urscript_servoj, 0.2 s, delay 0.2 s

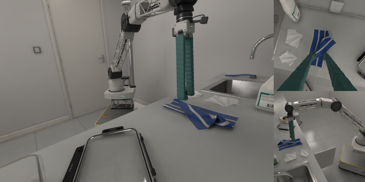R joints -31 47 48 2 80 -19, 991 586 891, 4 8 -100, 76 -64 -2, 50. Torso joints 240. Camera 1571 406 1086, -95 -9 -30, -8 100 -5
servoj([-0.5467, 0.8287, 0.8407, 0.0423, 1.3959, -0.3290])
rq_move(188)
set_torso([0.240])

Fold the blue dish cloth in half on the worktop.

servoj([-0.5033, 0.9496, 0.6056, 0.0857, 1.4039, -0.4144])
